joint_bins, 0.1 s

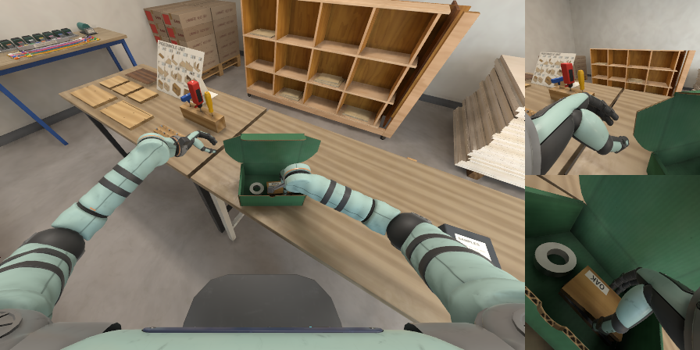R joints 41 30 -54 97 43 -90 88, 494 -83 36, 0 0 -100, 100 5 0, 52, tips 12 7 105, 19 71 105, 4 72 105. L joints 32 46 -25 96 70 -48 66, 572 179 176, 16 -73 -67, -99 -14 -8, 30, tips 13 -18 104, 18 -60 106, 4 -61 106. Torso joints 336. Base. Head 0 49. Camera 93 1 610, 62 0 -78, 0 -100 0

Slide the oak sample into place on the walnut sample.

128 127 129 127 129 126 130 118 126 114 132 128 138 130 128 133 130 128 128 128 128 128 128 128 96 128 128 128 128 128 128 128 128 128 128 128 128 128 128 128
